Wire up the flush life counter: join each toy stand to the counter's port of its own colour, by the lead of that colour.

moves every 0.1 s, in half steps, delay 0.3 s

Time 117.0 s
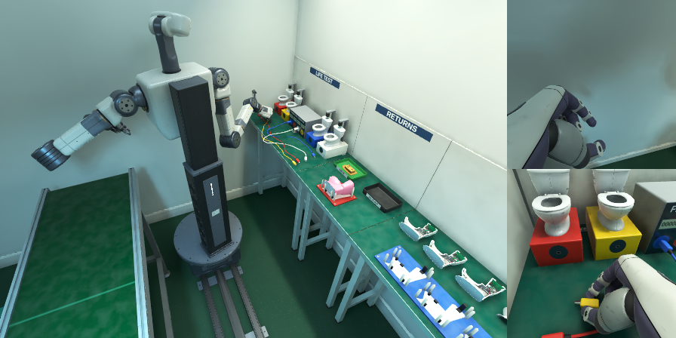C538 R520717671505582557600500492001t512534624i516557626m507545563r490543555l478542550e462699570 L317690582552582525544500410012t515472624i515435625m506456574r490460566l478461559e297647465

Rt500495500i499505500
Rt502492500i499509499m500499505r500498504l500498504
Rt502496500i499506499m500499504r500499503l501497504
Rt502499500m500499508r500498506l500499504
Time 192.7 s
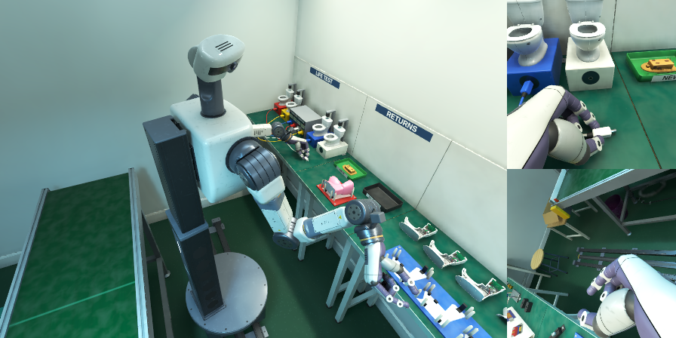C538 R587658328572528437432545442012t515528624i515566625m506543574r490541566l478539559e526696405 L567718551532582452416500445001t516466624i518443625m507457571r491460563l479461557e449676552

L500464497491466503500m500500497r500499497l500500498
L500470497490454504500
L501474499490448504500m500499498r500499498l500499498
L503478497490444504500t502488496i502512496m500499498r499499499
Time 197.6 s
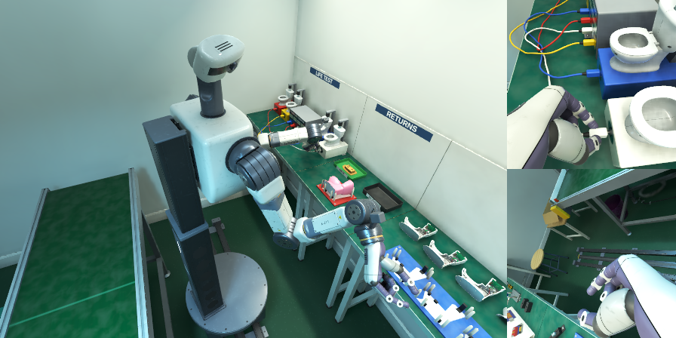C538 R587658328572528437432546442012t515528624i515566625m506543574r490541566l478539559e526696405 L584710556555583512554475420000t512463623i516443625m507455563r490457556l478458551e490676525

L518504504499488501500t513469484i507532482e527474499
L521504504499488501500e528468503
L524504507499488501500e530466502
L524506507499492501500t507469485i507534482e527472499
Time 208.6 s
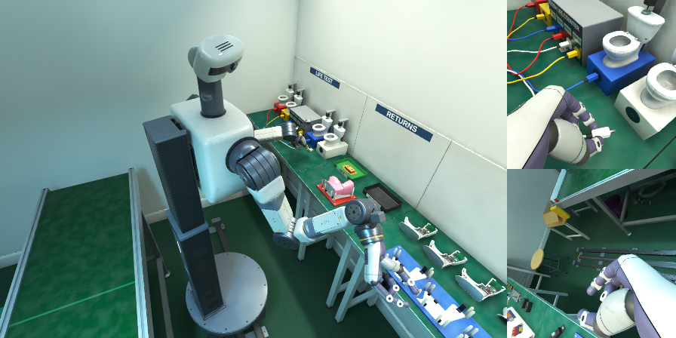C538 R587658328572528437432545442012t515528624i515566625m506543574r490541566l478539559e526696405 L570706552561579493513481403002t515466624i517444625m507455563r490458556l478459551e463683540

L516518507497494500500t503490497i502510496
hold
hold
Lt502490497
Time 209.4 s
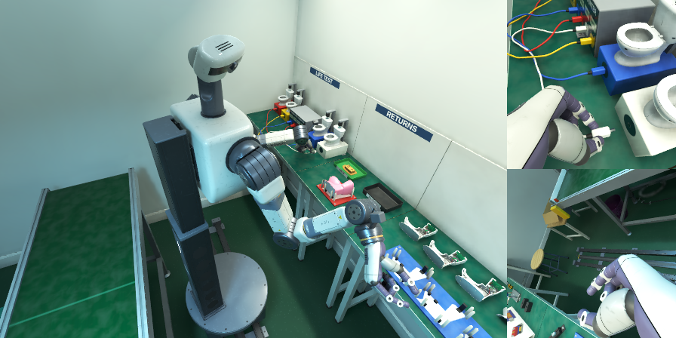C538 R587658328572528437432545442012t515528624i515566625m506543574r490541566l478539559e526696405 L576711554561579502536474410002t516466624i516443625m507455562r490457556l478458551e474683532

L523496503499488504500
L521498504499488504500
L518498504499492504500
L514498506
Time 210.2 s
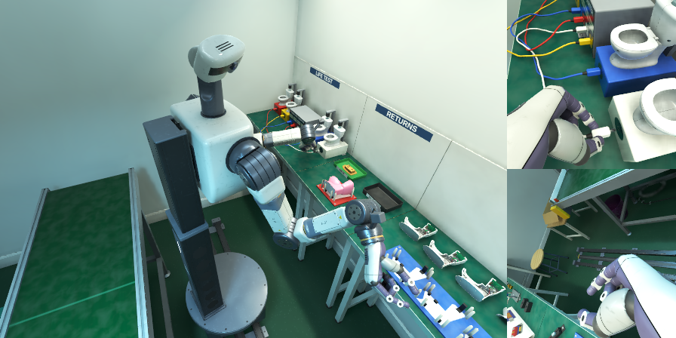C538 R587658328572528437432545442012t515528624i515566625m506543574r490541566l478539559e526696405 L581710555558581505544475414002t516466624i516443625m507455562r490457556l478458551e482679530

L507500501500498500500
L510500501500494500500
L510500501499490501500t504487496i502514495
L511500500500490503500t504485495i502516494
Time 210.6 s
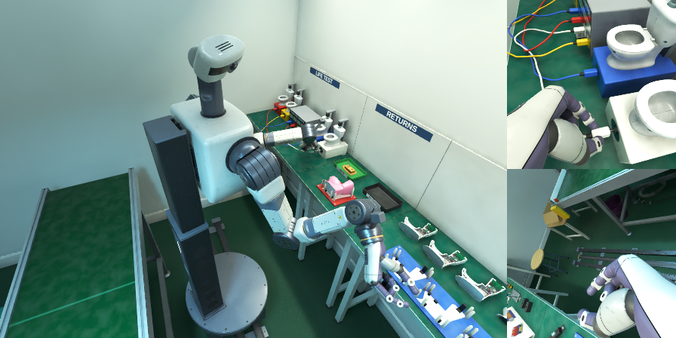C538 R587658328572528437432545442012t515528624i515566625m506543574r490541566l478539559e526696405 L582710556558581505544475414002t515466624i516443625m507455562r490457556l478458551e483678530

Lt505482494i503519492
Lt506480493i504521491
Lt506478491i505524489
Lt506477491i505525488
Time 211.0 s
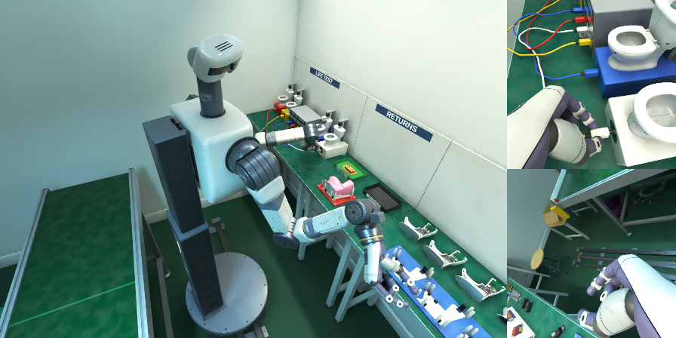C538 R587658328572528437432546442012t515528624i515566625m506543574r490541566l478539559e526696405 L583710556557582508548475416002t514465624i516443625m507455562r490457556l478458551e486677529

hold
L507502501499496499500t507471486i506531483
L508502503499492501500t508469485i507532482
L510502501499490501500t508468485i507534481
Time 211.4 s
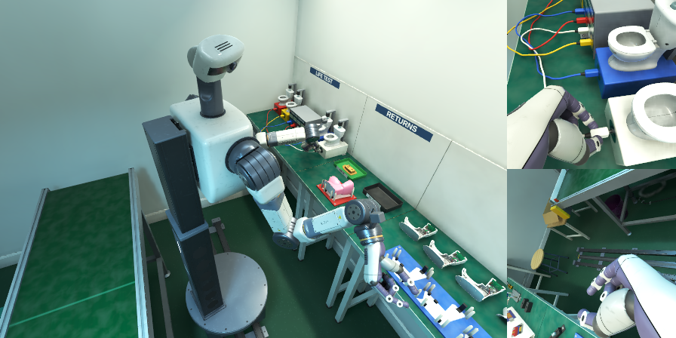C538 R587658328572528437432546442012t515528624i515566625m506543574r490541566l478539559e526696405 L583710556556582509549475416001t514465623i516443625m507455562r490457556l478458551e487676528

L514502500500488503500
L514502500500488503500
L517500500500488503500
L518502502497488503500
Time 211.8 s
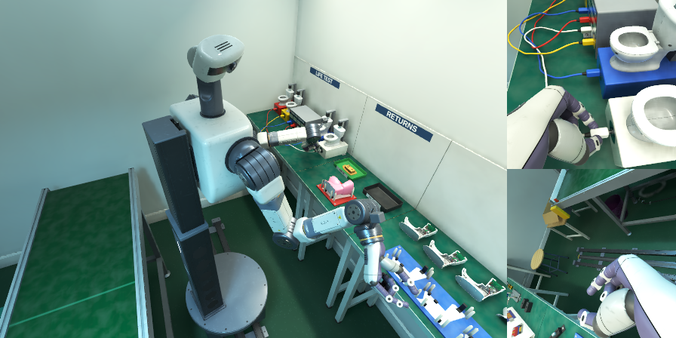C538 R587658328572528437432546442012t515528624i515566625m506543574r490541566l478539559e526696405 L583710556555583510553475419000t514464623i516443625m507455562r490457556l478458551e489676527

L521504504499488501500
L523504506499488501500
L524504504499488501500t507469485e533468496
L524502504499490501500
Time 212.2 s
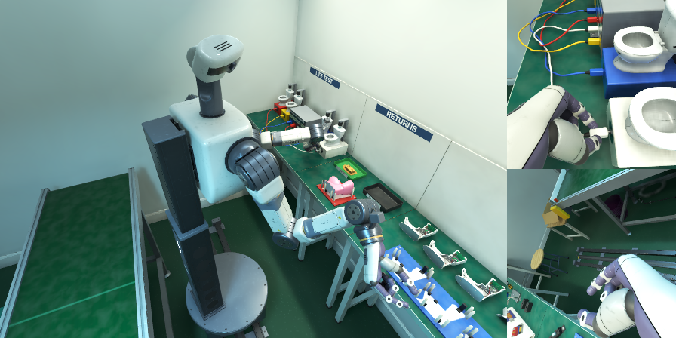C538 R586658328572528437432546442012t515528624i515566625m506543574r490541566l478539559e526696405 L584710556552584514560476424000t513463623i516443625m507455562r490457556l478458551e493673525

hold
hold
L513502499
hold
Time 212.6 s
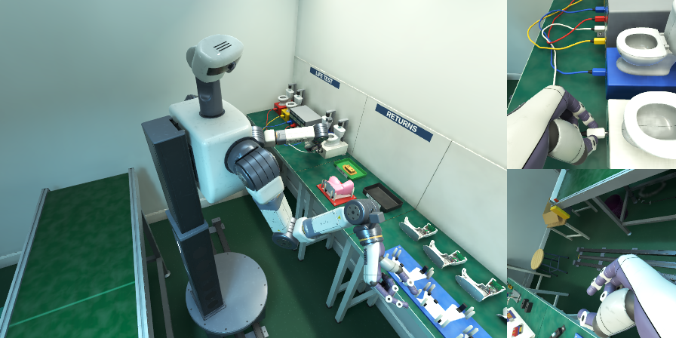C538 R586658328572528437432546442012t515528624i515566625m506543574r490541566l478539559e526696405 L585710556549585518566476429000t508461622i516442626m507455562r490457556l478458551e497669524

L513502499500504497500
L506502500501512496500
L497502503503522494500
L493502501501524493500t513472486
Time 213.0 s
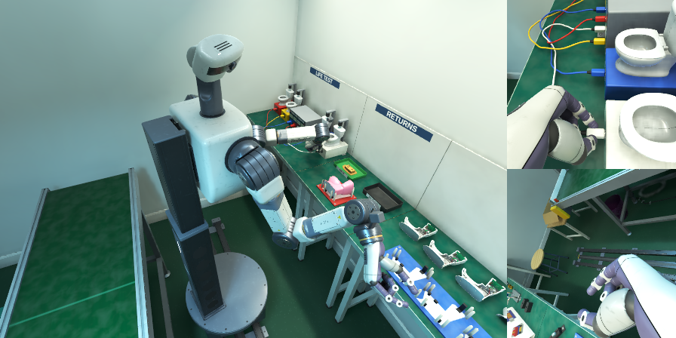C538 R586658328572528437432546442012t515528624i515566625m506543574r490541566l478539559e526696406 L586710557549585518567476430000t507461622i516442626m507455562r490457556l478458551e498668524

L491502503501522493500
L493502501501514496500
hold
Lt509471486i506530484
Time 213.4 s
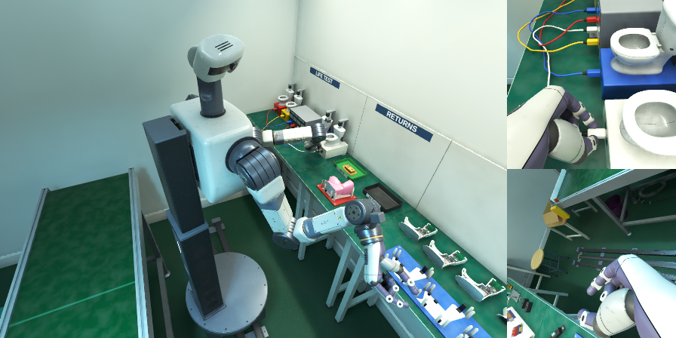C538 R587658328572528437432545442012t515528624i515566625m506543574r490541566l478539559e526696405 L585710557553584514559475423000t509462622i516442626m507455562r490457556l478458551e493672526

Lt509468484i506533482
hold
Lt505483494i503518493
Lt501500500i499500500
Lt500502500i499498500
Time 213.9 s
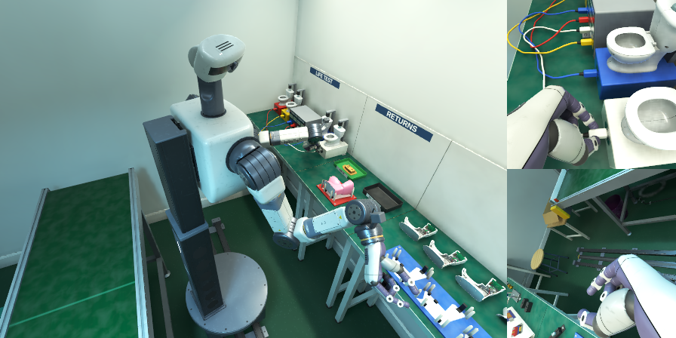C538 R587658328572528437432545442012t515528624i515566625m506543574r490541566l478539559e526696405 L585710557555583511553475419000t510464623i517443626m507455562r490457556l478458551e490674528

Lt500504500i499496500
Lt501509500i499490499m500500502r500501502l500501501
Lt503522500i499478499m500501507r500502505l501502505
Lt503517501i499482500m500501505r500501504l500501503
Lt503510501i500490500m500501507r500503504l501501505
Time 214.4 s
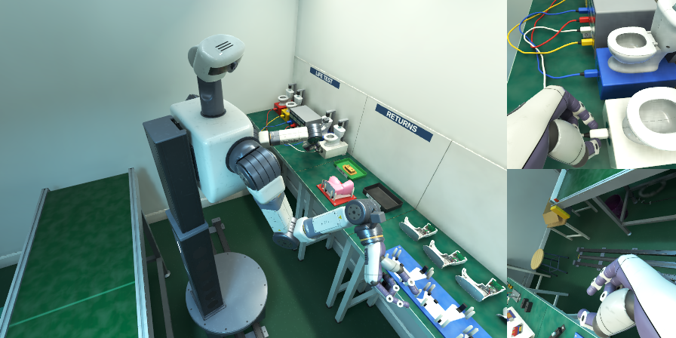C538 R587658328572528437432545442012t515528624i515566625m506543574r490541566l478539559e526696405 L585710557555583511553475419006t511468623i516440626m507455562r490457556l478458551e490674528

Lm499500506r500502504l501501504
hold
Lm500500503r500500502
Lr500500502l500500501
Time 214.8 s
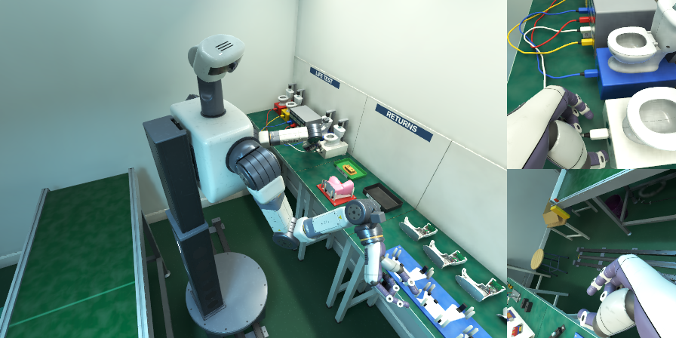C538 R587658328572528437432545442012t515528624i515566625m506543574r490541566l478539559e526696405 L585710557555583511553475419033t514486624i515421625m507457570r490460561l478460556e490674528

Ll500500501
hold
L492490497r500499501
L476476493
L449454485
L421434477e446526528
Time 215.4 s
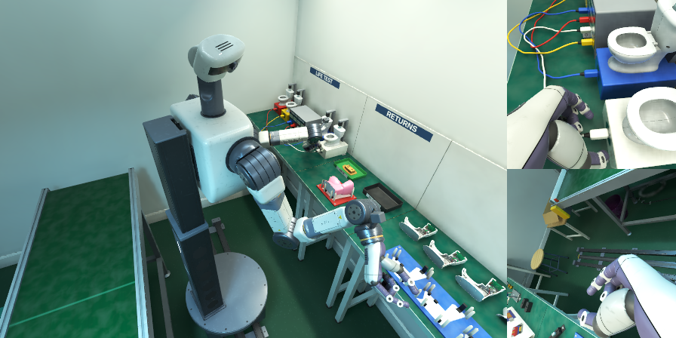C538 R587658328572528437432545442012t515528624i515566625m506543574r490541566l478539559e526696405 L585710557555583511553475419033t515486624i515421625m506457574r490460565l478461559e490674528

L398422468e438526531
L389420461e436524526
L411430456499502499500e458544463
L432452468499502501500e484562390
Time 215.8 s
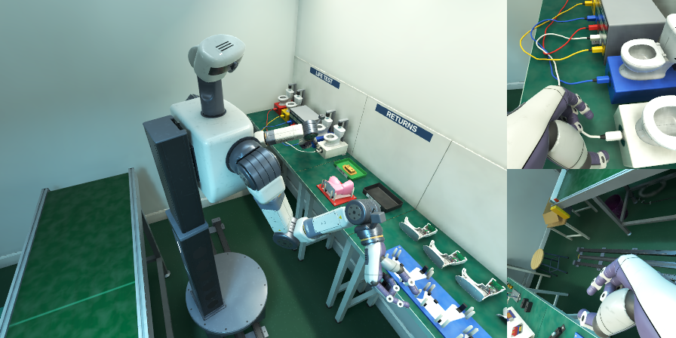C538 R587658328572528437432545442012t515528624i515566625m506543574r490541566l478539559e526696405 L576703554555583511553475419033t515486625i515421625m506457574r490460566l478461559e483677531

L451474478e495556381
L458482486e499536402
L465480484501498501500e502522422
L469478483e506514424
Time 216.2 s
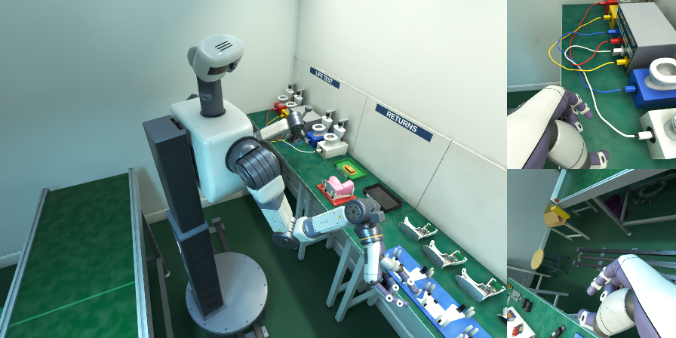C538 R587658328572528437432546442012t515528624i515566625m506543574r490541566l478539559e526696405 L559689547556582510552474419033t515486625i515421625m506457574r490460566l478461559e474686525

L479484487e506506449
Le504502476
hold
L501500501
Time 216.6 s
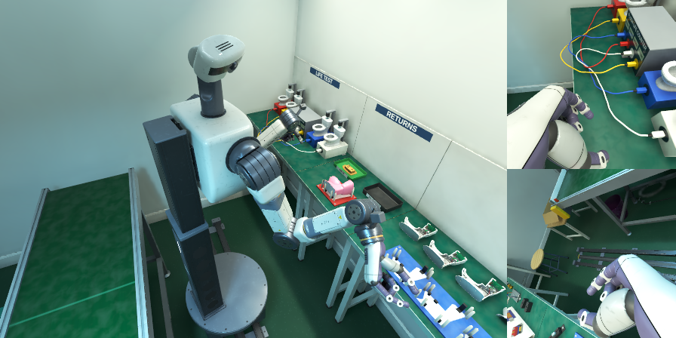C538 R587658328572528437432545442012t515528624i515566625m506543574r490541566l478539559e526696405 L551685544555583510553475419033t515486625i515421625m506457574r490460566l478461559e475691508

hold
hold
hold
hold
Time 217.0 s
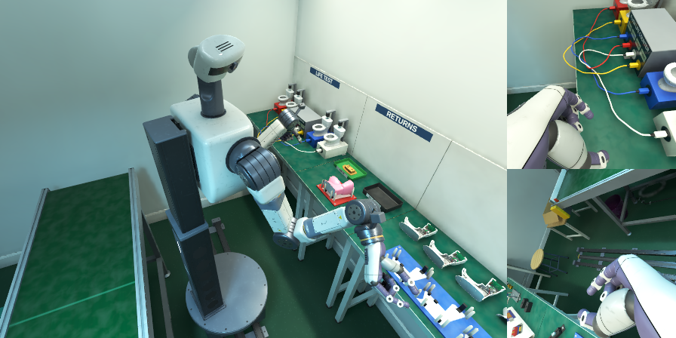C538 R587658328572528437432545442012t515528624i515566625m506543574r490541566l478539559e526696405 L550684543555583510553475419033t515486625i515421625m506457574r490460566l478461559e475692505

hold
hold
hold
hold
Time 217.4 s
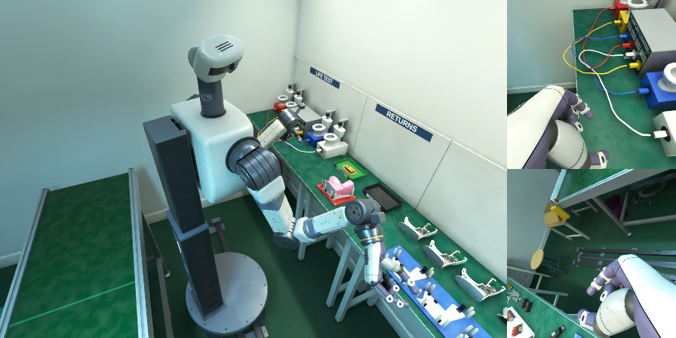C538 R587658328572528437432545442012t515528624i515566625m506543574r490541566l478539559e526696405 L550684543555583510553475419033t515486625i515421625m506457574r490460566l478461559e475692505

hold
hold
hold
hold
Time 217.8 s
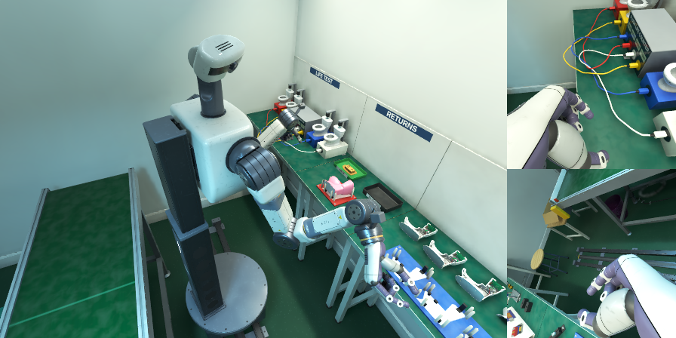C538 R587658328572528437432545442012t515528624i515566625m506543574r490541566l478539559e526696405 L550684543555583510553475419033t515486625i515421625m506457574r490460566l478461559e475692505

hold
hold
hold
hold
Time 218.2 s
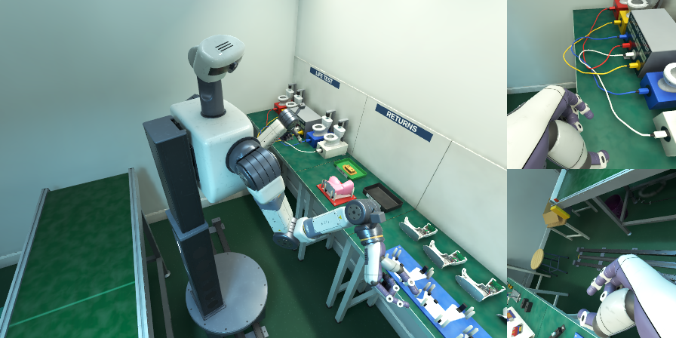C538 R587658328572528437432545442012t515528624i515566625m506543574r490541566l478539559e526696405 L550684543555583510553475419033t515486625i515421625m506457574r490460566l478461559e475692505

done
